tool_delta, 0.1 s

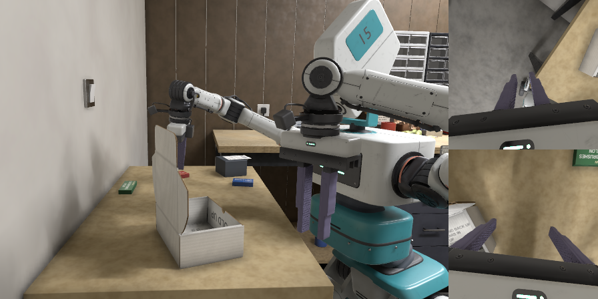R -149 275 1087, -9 99 10, 8 -9 99, 128. L 161 243 583, 0 100 0, -68 0 73, 30. Base. Camera 404, 0 18 98, 100 -2 0

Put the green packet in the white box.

R541543517495506526500 L500500500 B500500500
